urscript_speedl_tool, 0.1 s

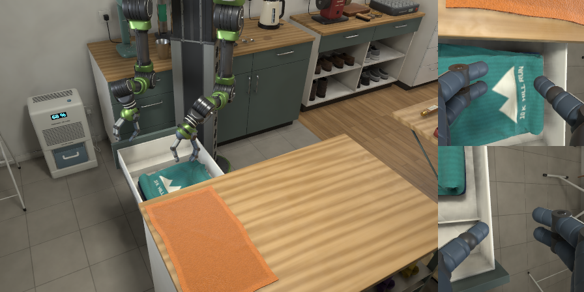R -415 1018 1333, -23 82 -52, -76 -49 -44, 46, tips 0 -32 145, 12 30 147, -12 31 147. L -124 1000 1173, -6 89 -44, -90 -24 -35, 48, tips 0 33 146, 12 -32 147, -12 -32 147. Base. Camera 1901, 1 62 78, 100 -2 0

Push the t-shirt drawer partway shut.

speedl(in_tool([-0.084, -0.028, -0.059, -0.20, 0.12, -0.53]), a=5) # right
rq_move(183) # right
set_thumb([0.000, 0.060, -0.011]) # right
set_index([0.000, -0.031, -0.011]) # right
set_middle([0.000, -0.037, -0.012]) # right
speedl(in_tool([0.000, 0.000, 0.000, 0.00, 0.00, 0.00]), a=5) # left
rq_move(156) # left
set_thumb([0.000, 0.000, 0.000]) # left
set_index([0.000, 0.000, 0.000]) # left
set_middle([0.000, 0.000, 0.000]) # left
set_base([0.000, 0.000, 0.00])
